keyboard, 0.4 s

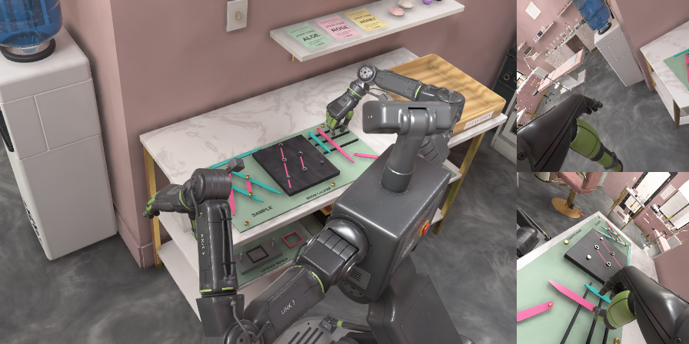R 363 1209 1494, 0 100 1, -84 0 -54, 12, tips 15 28 124, 16 66 125, 6 44 74, -10 40 66, -21 39 59. L -112 932 804, 0 100 0, 78 0 -62, 96, tips 15 12 123, 21 -106 124, 4 -106 125, -13 -107 122, -28 -104 102. Base. Camera 1289, 5 69 72, 100 -7 0

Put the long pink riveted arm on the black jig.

R> f19 w1
